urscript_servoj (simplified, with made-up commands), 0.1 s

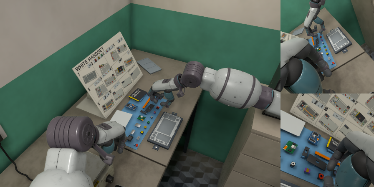R joints 21 62 7 103 53 -59 15, 657 -593 32, 6 0 -100, 99 -9 6, 4, tips 24 41 133, 26 76 135, 8 54 93. L joints 81 11 -52 98 70 -85 -20, 642 -188 155, 0 0 -100, -2 100 0, 30, tips 21 -33 153, 30 -83 155, 6 -83 154. Torso joints 464. Base. Camera 368 145 786, 35 -66 -66, -88 -47 0
right: servoj([0.3689, 1.0793, 0.1256, 1.8015, 0.9276, -1.0370, 0.2694])
right: rq_move(246)
right: set_thumb([0.024, 0.041, 0.133])
right: set_index([0.026, 0.076, 0.135])
right: set_middle([0.008, 0.054, 0.093])
left: servoj([1.4182, 0.1928, -0.9084, 1.7028, 1.2227, -1.4863, -0.3415])
left: rq_move(190)
left: set_thumb([0.021, -0.033, 0.153])
left: set_index([0.030, -0.083, 0.155])
left: set_middle([0.006, -0.083, 0.154])
set_torso([0.464])
set_base([0.000, 0.000, 0.0000])

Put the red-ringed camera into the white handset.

right: servoj([0.3649, 1.0797, 0.1243, 1.8020, 0.9252, -1.0288, 0.2604])
right: set_index([0.027, 0.076, 0.135])
right: set_middle([0.009, 0.054, 0.094])
left: servoj([1.4166, 0.1906, -0.9100, 1.7018, 1.2195, -1.4829, -0.3424])
left: set_index([0.030, -0.083, 0.154])
set_base([0.000, 0.000, 0.0001])
